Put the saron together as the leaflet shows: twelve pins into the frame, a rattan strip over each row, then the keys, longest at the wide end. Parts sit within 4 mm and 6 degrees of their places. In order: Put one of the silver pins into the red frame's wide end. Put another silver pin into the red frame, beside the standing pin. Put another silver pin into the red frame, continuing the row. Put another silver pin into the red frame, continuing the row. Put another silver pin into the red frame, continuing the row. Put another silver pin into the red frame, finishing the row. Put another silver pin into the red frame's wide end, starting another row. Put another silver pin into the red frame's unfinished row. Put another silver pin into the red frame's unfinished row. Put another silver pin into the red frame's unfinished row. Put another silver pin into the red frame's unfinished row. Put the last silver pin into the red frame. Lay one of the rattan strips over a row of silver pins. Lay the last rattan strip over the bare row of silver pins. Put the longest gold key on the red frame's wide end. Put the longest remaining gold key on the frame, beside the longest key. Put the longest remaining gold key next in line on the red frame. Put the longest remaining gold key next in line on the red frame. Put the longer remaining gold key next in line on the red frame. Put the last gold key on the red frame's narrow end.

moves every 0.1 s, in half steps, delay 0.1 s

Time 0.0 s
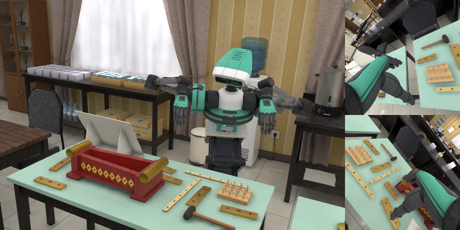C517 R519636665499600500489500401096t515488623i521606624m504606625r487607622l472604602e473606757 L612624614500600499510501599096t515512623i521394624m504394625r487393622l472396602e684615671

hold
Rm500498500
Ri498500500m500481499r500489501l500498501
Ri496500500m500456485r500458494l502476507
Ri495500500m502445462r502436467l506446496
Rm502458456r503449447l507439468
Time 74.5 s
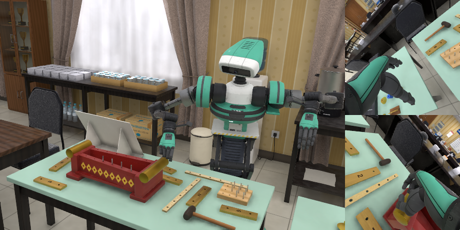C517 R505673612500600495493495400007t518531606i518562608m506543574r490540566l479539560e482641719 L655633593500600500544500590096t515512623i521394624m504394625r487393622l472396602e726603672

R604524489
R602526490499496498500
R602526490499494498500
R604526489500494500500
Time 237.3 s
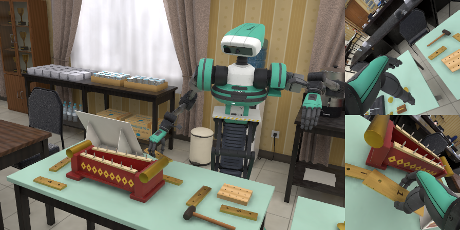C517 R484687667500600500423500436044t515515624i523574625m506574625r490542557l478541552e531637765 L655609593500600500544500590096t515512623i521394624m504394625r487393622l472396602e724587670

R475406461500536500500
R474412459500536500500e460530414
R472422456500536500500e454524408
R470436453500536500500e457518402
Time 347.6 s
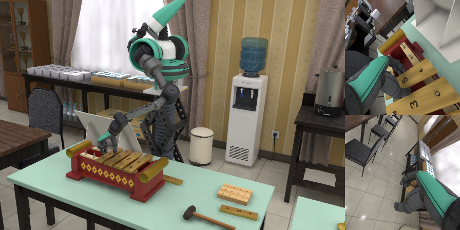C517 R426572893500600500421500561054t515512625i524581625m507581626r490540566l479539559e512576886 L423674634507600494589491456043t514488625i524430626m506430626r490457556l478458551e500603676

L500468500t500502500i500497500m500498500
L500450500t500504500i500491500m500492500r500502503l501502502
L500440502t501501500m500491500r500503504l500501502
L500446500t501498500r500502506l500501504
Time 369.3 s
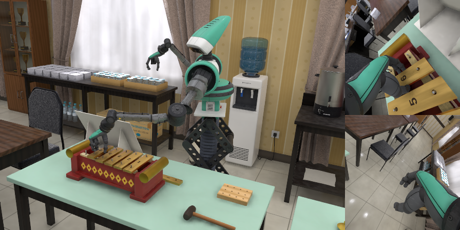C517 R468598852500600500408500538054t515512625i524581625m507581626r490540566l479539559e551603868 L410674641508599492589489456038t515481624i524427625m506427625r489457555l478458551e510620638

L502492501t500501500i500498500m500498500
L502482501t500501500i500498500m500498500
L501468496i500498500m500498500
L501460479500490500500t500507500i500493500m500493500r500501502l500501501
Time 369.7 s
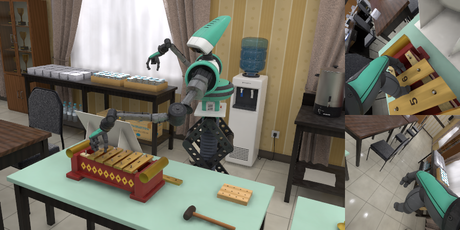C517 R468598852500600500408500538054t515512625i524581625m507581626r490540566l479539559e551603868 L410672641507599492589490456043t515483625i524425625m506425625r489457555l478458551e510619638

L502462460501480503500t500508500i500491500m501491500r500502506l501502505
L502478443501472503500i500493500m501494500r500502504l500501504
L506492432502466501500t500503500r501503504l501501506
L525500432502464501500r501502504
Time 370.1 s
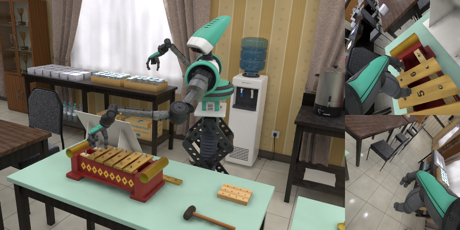C517 R468598852500600500408500538054t515512625i524581625m507581626r490540566l479539559e551603868 L410665634507600493594491468058t515490625i524417625m506417626r490459560l478460554e512616634

L547500441501464503500t500499500l501501504
L566500458501468503500r500500502l500500502e581494466
L580500474501474503500r500500502e585524484
L590500480499476502500i499500500l500500501e594542498
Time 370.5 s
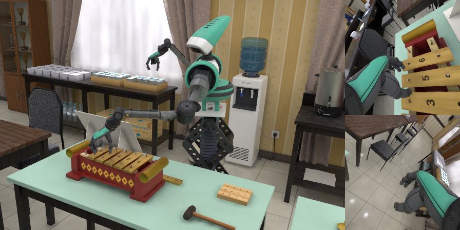C517 R468598852500600500408500538054t515512625i524581625m507581626r490540566l479539559e551603868 L419665622507600497600493493059t515490625i524416625m506416625r491461564l479461559e523614628

L602502484500476500500e600540507
L607502486500476500500r499499501
L609500487500476500500
L609502487501478498500r500499501
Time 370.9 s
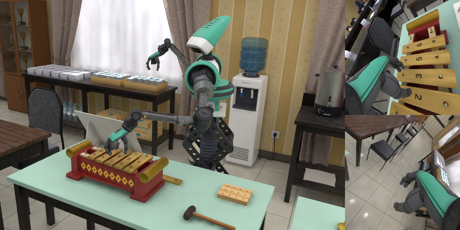C517 R468598852500600500408500538054t515512625i524581625m507581626r490540566l479539559e551603868 L439665618505600498599495511059t515490625i523416625m506416626r490461565l479461560e545622629

L609502487501478498500
L609502487501478498500
L609502489500478500500
L609502489502476501500
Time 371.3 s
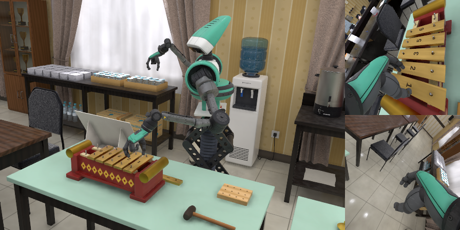C517 R468598852500600500408500538054t515512625i524581625m507581626r490540566l479539559e551603868 L463664615504600499596496528059t515490625i523416625m506416626r490460566l478461560e566628637

L609502489502476501500
L609506489503476499500
L608510491503476499500
L604520500500472500500
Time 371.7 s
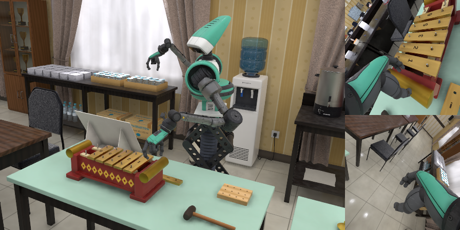C517 R468598852500600500408500538054t515512625i524581625m507581626r490540566l479539559e551603868 L486665612503600500590497544059t515490625i523416625m506416626r490460566l478461560e584629651

L597536510500468500500
L578554525499466502500
L556570538499464502500e533502589
L536582547499464502500e525494565
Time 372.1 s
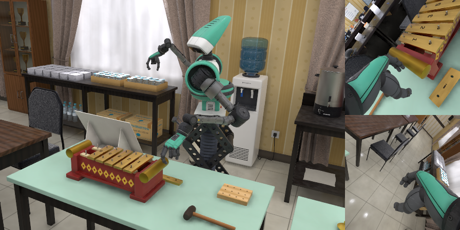C517 R468598852500600500408500538054t515512625i524581625m507581626r490540566l479539559e551603868 L506672614502600500577499563059t515490625i523416625m506416626r490460566l478461560e597629671

L522590551499464502500e516496549
L515588552499466502500e504502540
L510580548500470500500e500504528
L507566534500480500500e499502508
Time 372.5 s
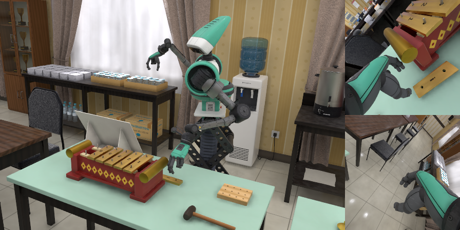C517 R468598852500600500408500538054t515512625i524581625m507581626r490540566l479539559e551604868 L512690624500600500558500582059t515490625i523416625m506416626r490460566l478461560e601629683

L504552518500490500500e499500491
L502532507500496500500e500498487
Le501498492
hold
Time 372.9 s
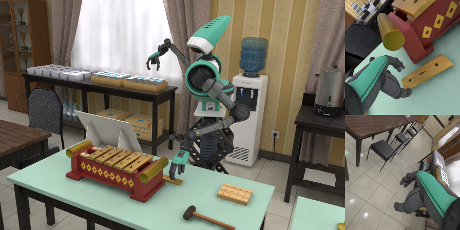C517 R468598852500600500408500538054t515512625i524581625m507581626r490540566l479539559e551603868 L512701629500600500549500587059t515490625i523416625m506416626r490460566l478461560e600629683

hold
hold
hold
L501500498
L500502496
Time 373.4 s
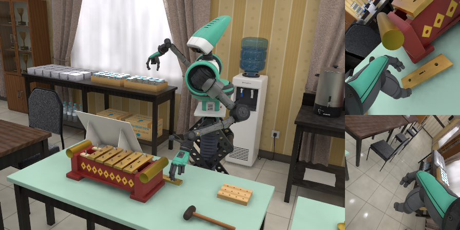C517 R468598852500600500408500538054t515512625i524581625m507581626r490540566l479539559e551603868 L512701629500600500549500587059t515490625i523416625m506416626r490460566l478461560e600629682

hold
hold
hold
L501502503
L500506504e502496494
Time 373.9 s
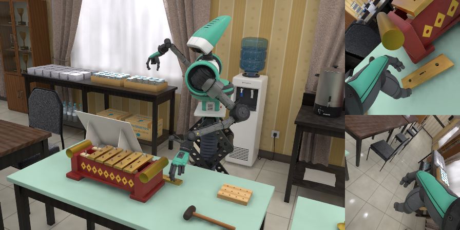C517 R468598852500600500408500538054t515512625i524581625m507581626r490540566l479539559e551603868 L512702629500600500549500587059t515490625i523416625m506416626r490460566l478461560e600629682

L500508506e502494488
L500508506500498500500e502496488
L500510506e500496487
L500510504e501496485
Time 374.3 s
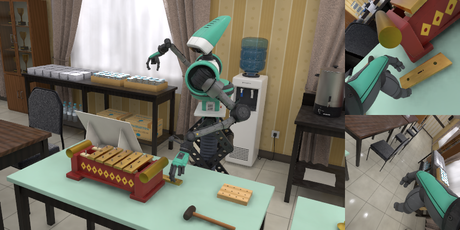C517 R468598852500600500408500538054t515512625i524581625m507581626r490540566l479539559e551603868 L512704630500600500549500587059t515490625i523416625m506416626r490460566l478461560e601628680

L499510502e501496485
L500510500e499496485
L500510500e499496487
L502510501
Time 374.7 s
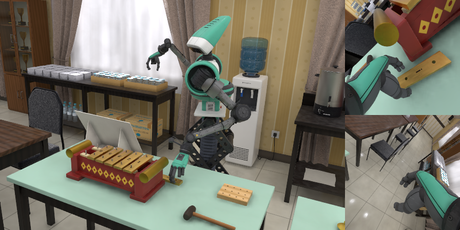C517 R468598852500600500408500538054t515512625i524581625m507581626r490540566l479539559e551603868 L512706630500600500549500587059t515490625i523416625m506416626r490460566l478461560e601628677

L500510500
L500508500
L500506500
L500506500
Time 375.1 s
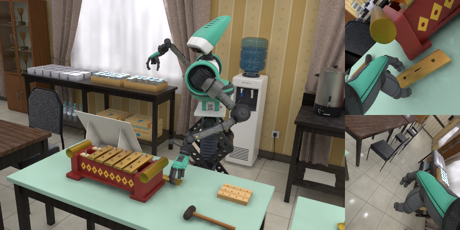C517 R468598852500600500408500538054t515512625i524581625m507581626r490540566l479539559e551603868 L512708630500600500549500587059t515490625i523416625m506416626r490460566l478461560e600628677

L500506500
L500506500
L500504500
L500504500
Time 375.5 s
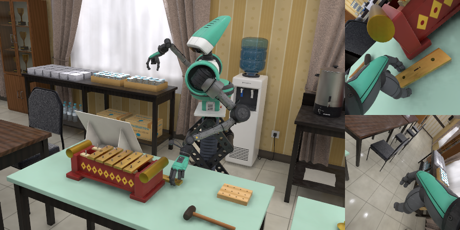C517 R468598852500600500408500538054t515512625i524581625m507581626r490540566l479539559e551603868 L512709630500600500549500587059t515490625i523416625m506416625r490460566l478461560e600628677

L500506500
L500500500
Lm500499500
hold
hold
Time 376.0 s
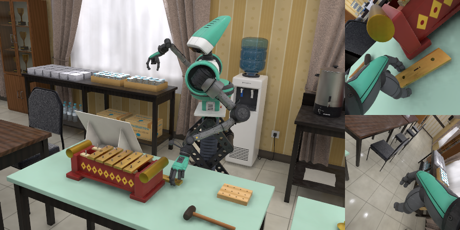C517 R468598852500600500408500538054t515512625i524581625m507581626r490540566l479539559e551603868 L512709630500600500549500587059t515490625i523416625m506416625r490460566l478461560e600629677

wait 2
Lt500499500i500502500m500501500
Lt500496500i500505500m500505500
hold
Lt500496500i500505500m500505500
Lt500496500i500505500m500505500
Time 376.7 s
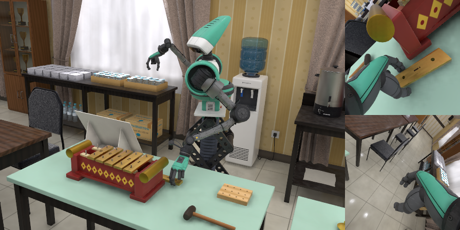C517 R468598852500600500408500538054t515512625i524581625m507581626r490540566l479539559e551603868 L512709630500600500549500587052t515487625i523419625m506420625r490460566l478461560e600629677

Lt500496500i500505500m500505500
Lt500496500i500505500m500505500
Lt500496500i500505500m500505500
Lt500495500i500505500m500499500
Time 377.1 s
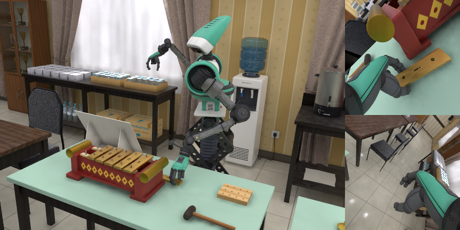C517 R468598852500600500408500538054t515512625i524581625m507581626r490540566l479539559e551603868 L512709630500600500549500587044t515484625i523425625m506425625r490460566l478461560e600629677

Lt500495500i501500500m500499500
Lt500496499i500503499m500503499
Lt501481496i499510498m500511498r500500498l500500498
Lt503469490i498518495m499517494r500500497l501500497
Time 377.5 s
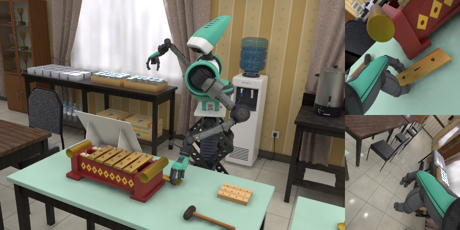C517 R468598852500600500408500538054t515512625i524581625m507581626r490540566l479539559e551603868 L512709630500600500549500587040t515481625i524426625m506425625r490460566l478461560e600629677

Lt504463487i498521494m499519493
Lr500500497l501499497
Lt504463487i498521495m499519494r500500497
Ll500500498
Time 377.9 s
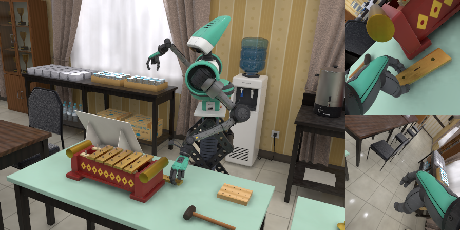C517 R468598852500600500408500538054t515512625i524581625m507581626r490540566l479539559e551603868 L512709630500600500549500587036t515479624i524427625m506427625r490460562l479460556e600629677

Lr500500497l500500498
hold
Lt504463486m500519493r500500497l500499498
L505500508
L510500519r499499498l500499498e510488502
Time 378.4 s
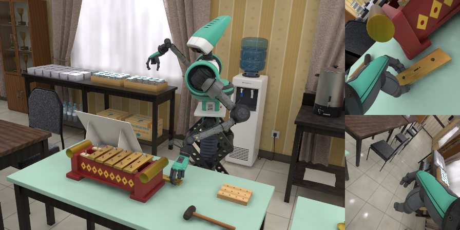C517 R468598852500600500408500538054t515512625i524581625m507581626r490540566l479539559e551603868 L512709630499600500549500587036t515479624i524427626m506427625r491460559l479460553e600629677

L516500527e514480497
L516500531e516476491
L517498530t500464487i498523493r500499499l500499499e515478493
L516498527e512482496
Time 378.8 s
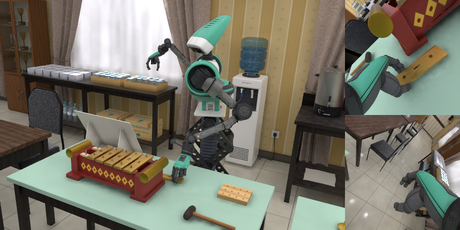C517 R468598852500600500408500538054t515512625i524581625m507581626r490540566l479539559e551603868 L515709636499600499548501588036t520478624i524426626m506428625r490459557l478459552e602625677

L510498519t497464486m499518493r500499499e506488496
hold
hold
hold
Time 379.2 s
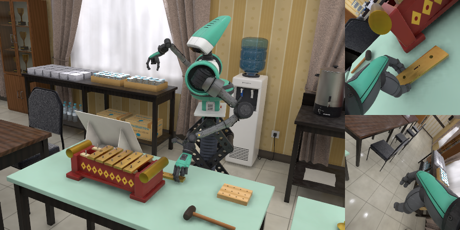C517 R468598852500600500408500538054t515512625i524581625m507581626r490540566l479539559e551603868 L517709638499600500548500588036t518479624i524427626m506428625r490458556l478458551e604623677

Lt498477494i499513497m500511497r500499500
Lt500496500i500502500m500502500r500499500
Lt500501500i500499500m500499500r500501500
Lt500501500i500498500m500499500r500501500
Lt500501500i500498500m500498500
Lt500502500i500498500m500498500
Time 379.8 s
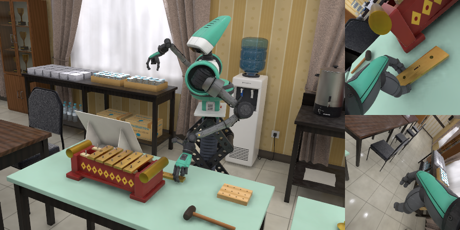C517 R468598852500600500408500538054t515512625i524581625m507581626r490540566l479539559e551603868 L517709639500600500548500588041t518482625i524424626m506426626r490458556l478458551e604623677

Lt499507499i500494499m500493499r500501502l500501502
Lt498507500i500493500m500492500r500501503
Lt498505500i500496500m500495500r500501507l501502506
Lt498501500l500501503
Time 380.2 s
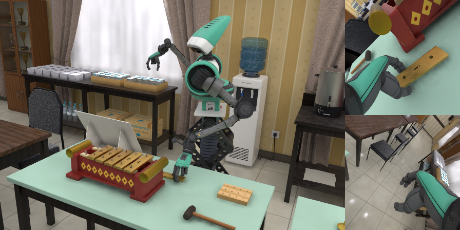C517 R468598852500600500408500538054t515512625i524581625m507581626r490540566l479539559e551603868 L517709639500600500549500587054t517488624i524418626m506419625r490459559l478459553e604623677

L500496500l501503504
L500484500r500500502l501501503
L497474501t499502500i500498500m500498500r500500502
L489470507r500500502
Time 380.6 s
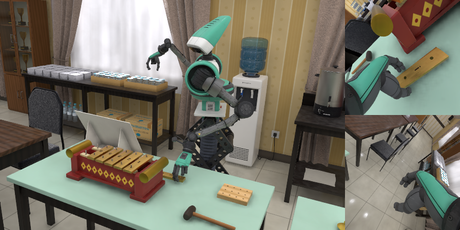C517 R468598852500600500408500538054t515512625i524581625m507581626r490540566l479539559e551603868 L517707639500600500549500587055t516488624i524418626m506418626r490460564l479461558e605622677

L476474514l500500501
L460482522r500500501
L455490524e476530489
L460494522e478520473
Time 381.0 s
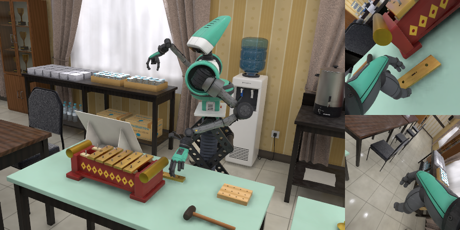C517 R468598852500600500408500538054t515512625i524581625m507581626r490540566l479539559e551603868 L511702642499600500549500587058t515490624i524416626m506416626r490460566l479461559e603624677

L473498516e484510469
Le492502482
hold
hold
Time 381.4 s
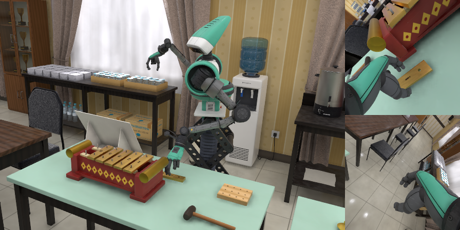C517 R468598852500600500408500538054t515512625i524581625m507581626r490540566l479539559e551603868 L506702645500600500548500587058t515490624i524416626m506416626r490460566l479461559e600627672

hold
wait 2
L498502499500498500500e493504495
L496506499500494500500e491506490
L497508497500492500500e488508487
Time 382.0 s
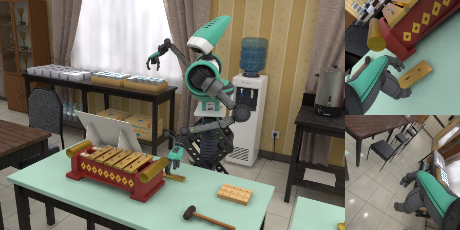C517 R468598852500600500408500538054t515512625i524581625m507581626r490540566l479539559e551603868 L506702645500600500548500588058t515490624i524416626m506416626r490460566l479461559e600627671

L497508497500490500500e488508487
L497508497501492498500e488506485
L497508497501494498500e489504483
L498510499e492500482
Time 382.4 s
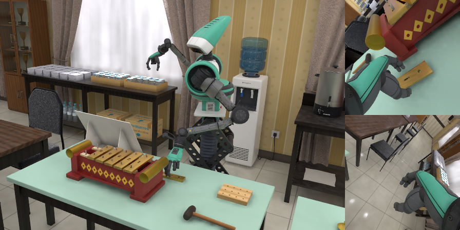C517 R468598852500600500408500538054t515512625i524581625m507581626r490540566l479539559e551603868 L505704644500600500542500591058t515490624i524416626m506416626r490460566l479461559e597628669

L500510500e494498483
L500510500e494496481
L501510498e494496481
L500508500e496496488
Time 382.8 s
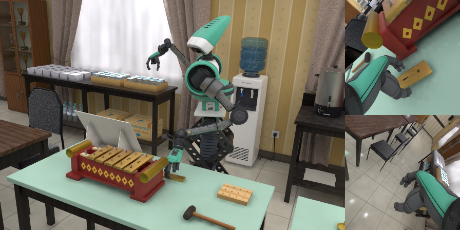C517 R468598852500600500408500538054t515512625i524581625m507581626r490540566l479539559e551603868 L505706644500600500541500591058t515490624i524416626m506416626r490460566l479461559e596628665

L502508501e497500497
L500506500e498502499
L500506500e498504499
L500504500e498502499
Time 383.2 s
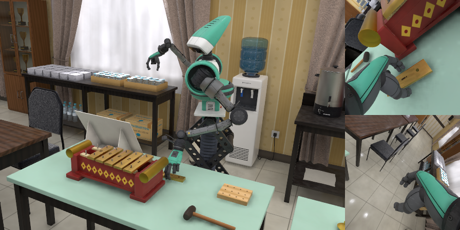C517 R468598852500600500408500538054t515512625i524581625m507581626r490540566l479539559e551603868 L505708644500600500541500591058t515490624i524416626m506416626r490460566l479461559e595628663

L500506500e497502501
L500506500e497500497
L500504500e494496487
L501504498e496496488
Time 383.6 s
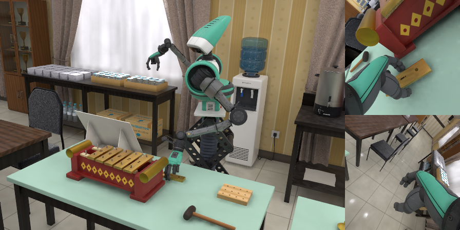C517 R468598852500600500408500538054t515512625i524581625m507581626r490540566l479539559e551603868 L505709644500600500541500591058t515490624i524416626m506416626r490460566l479461559e595628663

L500500500e502502505
hold
hold
hold
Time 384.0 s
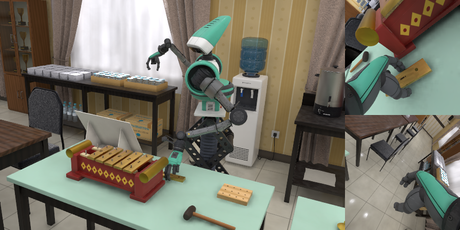C517 R468598852500600500408500538054t515512625i524581625m507581626r490540566l479539559e551603868 L505709644500600500541500591058t515490624i524416626m506416625r490460566l479461559e595628663

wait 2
Lt500496500i500503500m500504500
Lt500495500i500504500m500505500
Lt500495500i500505500m500505500
Lt500496500i500505500m500505500
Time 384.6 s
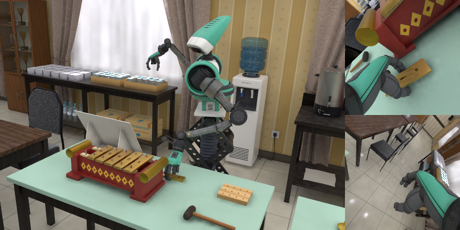C517 R468598852500600500408500538054t515512625i524581625m507581626r490540566l479539559e551603868 L505709644500600500541500591052t515486624i524419626m506420625r490460566l479461559e595628663

Lt500496500i500505500m500505500
Lt500496500i500505500m500505500
Lt500496500i500506500m500505500
Lt500496500i500506500m500505500
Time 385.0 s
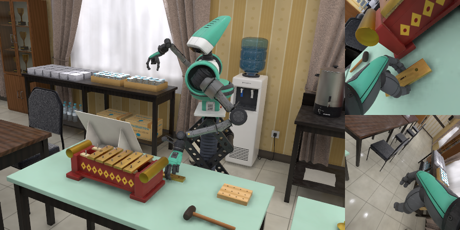C517 R468598852500600500408500538054t515512625i524581625m507581626r490540566l479539559e551603868 L505709644500600500541500591042t515482624i524424626m506425626r490460566l479461559e595628663

Lt500501500i500506500m500500499
Lt501491498i499505498m500505498
Lt502476494i498512497m500512496r500500497l500499498
Lt503463488i498518495m500518494l501500497
Lt503463487i498519495m499519493r500500497l501500497
Li498520495r500500497l501500498
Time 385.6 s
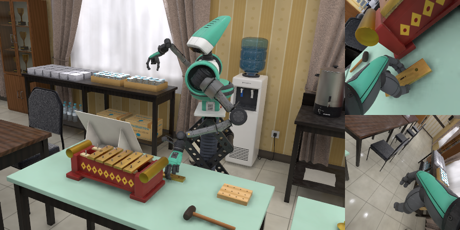C517 R468598852500600500408500538054t515512625i524581625m507581626r490540566l479539559e551603868 L505709644500600500541500591037t515479624i524427625m506427625r490460564l479461558e595628663

Lr500500497l500500498
Lr500500497l500500498
Lr500500497l500500498
L500494500
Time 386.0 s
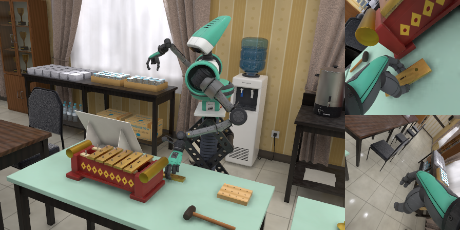C517 R468598852500600500408500538054t515512625i524581625m507581626r490540566l479539559e551603868 L505709644500600500541500591036t515479624i524427625m506427625r490460560l479461555e595628663

L500482500r500499497l500499498
L500462500
L498438499
L500426500
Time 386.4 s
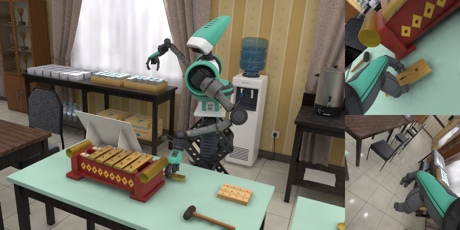C517 R468598852500600500408500538054t515512625i524581625m507581626r490540566l479539559e551603868 L505706644501600500541499591036t515479624i524427625m506427625r491459557l479460552e596627663

L500436500r499499499l500499499e509480493
L499456502e505486491
Le500494494
L500490500t504463487r500498499l500499499
